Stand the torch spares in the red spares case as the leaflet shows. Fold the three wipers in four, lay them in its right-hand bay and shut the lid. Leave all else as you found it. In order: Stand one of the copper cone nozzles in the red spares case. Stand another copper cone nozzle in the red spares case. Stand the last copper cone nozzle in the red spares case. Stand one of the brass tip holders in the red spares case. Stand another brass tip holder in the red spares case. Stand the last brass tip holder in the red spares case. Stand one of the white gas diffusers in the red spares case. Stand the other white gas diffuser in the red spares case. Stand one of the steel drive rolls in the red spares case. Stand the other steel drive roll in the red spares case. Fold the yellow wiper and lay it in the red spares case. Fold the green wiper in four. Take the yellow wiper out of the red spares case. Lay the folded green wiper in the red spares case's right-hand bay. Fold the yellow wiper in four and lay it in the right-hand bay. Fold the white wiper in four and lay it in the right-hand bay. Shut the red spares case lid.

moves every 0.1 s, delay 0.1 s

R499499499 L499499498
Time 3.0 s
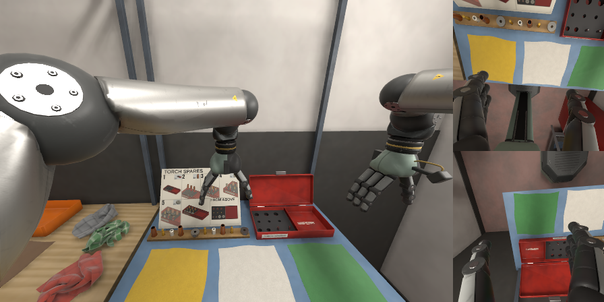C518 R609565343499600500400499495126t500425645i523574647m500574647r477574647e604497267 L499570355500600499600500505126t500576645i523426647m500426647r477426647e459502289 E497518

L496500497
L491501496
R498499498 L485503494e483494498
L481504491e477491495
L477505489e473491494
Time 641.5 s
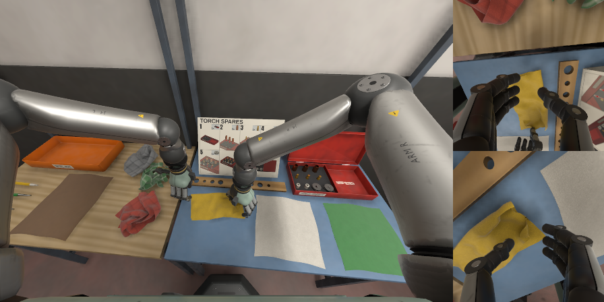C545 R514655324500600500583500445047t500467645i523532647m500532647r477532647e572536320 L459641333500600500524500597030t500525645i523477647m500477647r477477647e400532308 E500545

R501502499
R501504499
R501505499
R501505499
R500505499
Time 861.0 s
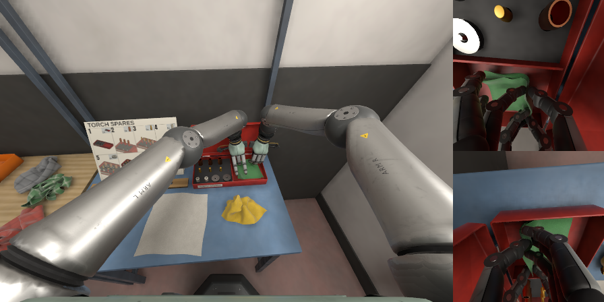C545 R536655388483599498509500400000t500493645i523499645m500510650r477498645e571553322 L516656386517598502490500600000t500508646i523422645m500490648r477422645e474563315 E500545

R499500499501500500500t500508496i500501500m500489495r500501500 L497500497t500489495i500498499m500518492r500498499
R497500499502500500500t500500498i500509501m500497496r500509501 L496501498502500500500t500498497i500488494m500508495r500489494
R496500500503500501500t500491499i500517502m500505497r500516501 L495501498503501500500t500508499i500486492m500496498r500481488
R496500501503501501500t500487500i500517502m500508498r500519502 L494500498503500500500t500511499i500482489m500492499r500484490
R497500500503500500500t500486500i500513501m500509498r500514501 L495499499504500500500t500512499i500486490m500490499r500487491
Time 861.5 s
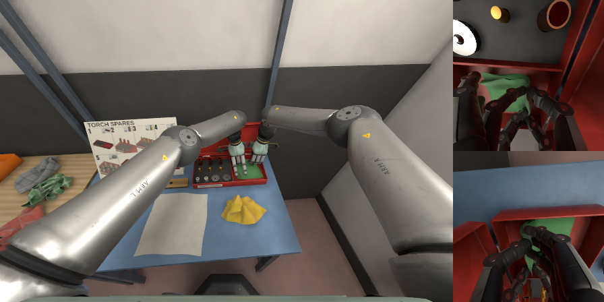C545 R535656389482598501509503400003t500490644i523508646m500511647r477507646e573553321 L515656387517598504491497600003t500511645i523411639m500490646r477410638e470562317 E500545

R497498501504500500500t500492501m500506500 L497498500504500500500t500508500i500489491m500493501r500491493
R498496502505500500500 L497497501504500501500t500504500m500497500
R499495502504500500500 L497496501504500501500t500501500i500496497
R499494502504500501500 L498494501504500500500r500498498
R499493503504500501500 L498492502504500500500
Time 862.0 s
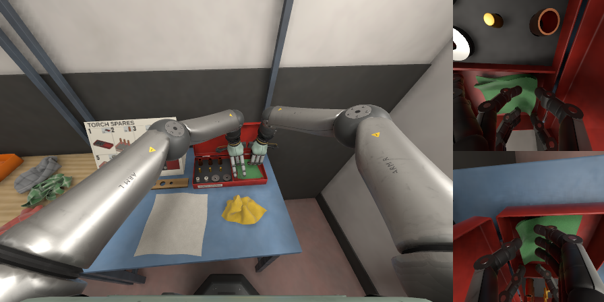C545 R534655390482598508509510401021t500480645i523518646m500519647r477518646e577551321 L514655388516598512491490599021t500520645i523397629m500482646r477398630e464559319 E500545

R498492502504500500500 L498492502504500500500
R499492501503500500500 L498493500503500500500
R500493500503500500500 L498493500503500500500
R499493501503500500500 L499492500
R499493501502500500500 L499492500502500500500
